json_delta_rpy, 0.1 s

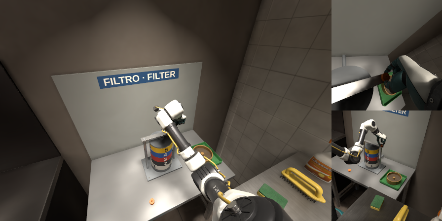R 494 -487 296, 1 1 -100, 52 -85 0, 7, tips 6 32 123, 17 64 126, 7 44 64, -10 41 57, -22 41 52. Base. Camera 64 -62 790, 66 -54 -52, -63 -78 0

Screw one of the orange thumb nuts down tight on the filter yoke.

{"arm": {"position": {"x": -0.5, "y": -0.1, "z": -0.2}, "rotation": {"roll": -0.2, "pitch": -0.2, "yaw": -4.0}, "grip": 0.00, "thumb": {"thumb_x": 1.5, "thumb_y": -0.4, "thumb_z": -0.7}}}
